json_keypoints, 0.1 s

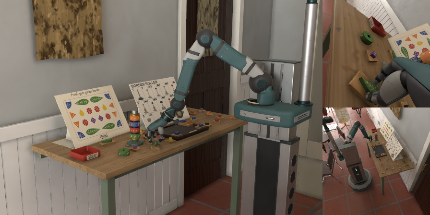R 346 -436 28, -9 -9 -99, 67 -74 1, 10, tips 15 28 125, 15 63 126, 6 43 74. Base. Camera 1828 891 674, -74 -64 -23, -66 76 0
{"arm": {"points": [357.1, -424.9, 147.3, 336.6, -424.6, 28.2, 356.4, -446.8, 28.4], "thumb": [15.2, 28.5, 124.9], "index": [15.5, 62.8, 125.9], "middle": [6.2, 43.4, 74.3]}, "base": [0.0, 0.0, 0.000]}

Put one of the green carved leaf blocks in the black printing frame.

{"arm": {"points": [356.9, -425.1, 149.6, 339.8, -428.3, 30.5, 353.1, -443.2, 30.6], "thumb": [15.7, 36.4, 122.9], "index": [16.1, 54.4, 123.6], "middle": [6.2, 43.4, 71.3]}}
